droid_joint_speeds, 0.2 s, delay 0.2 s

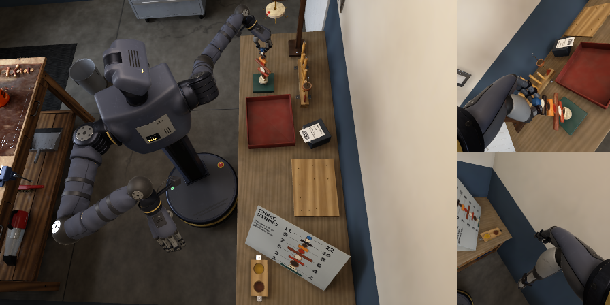R joints 93 31 -67 116 -115 105 -104, 496 -74 1363, 0 0 -100, 100 0 0, 96, tips 15 -12 123, 21 106 124, 4 106 125, -13 107 122, -28 104 102. L joints -50 10 118 73 76 -92 -68, -229 631 1094, 0 0 -100, -76 -65 0, 13, tips 17 -33 124, 24 -61 125, 5 -60 124, -10 -42 56, -22 -41 51. Torso joints 922. Camera 783 125 2424, -39 7 -92, 43 90 -12

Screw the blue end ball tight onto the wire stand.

[0.00, -0.01, 0.00, 0.00, 0.00, 0.01, 0.01, 0.00, 0.000, 0.000, 0.000, 0.000, 0.000, 0.000, 0.000, 0.000, 0.000, 0.000, 0.000, 0.000, 0.000, 0.000, 0.000, 0.00, 0.01, 0.00, -0.03, 0.00, 0.00, -0.02, 0.76, -0.001, 0.022, 0.002, 0.000, -0.016, 0.001, 0.000, -0.021, 0.001, 0.000, 0.000, 0.000, -0.002, -0.002, 0.006, 0.000]
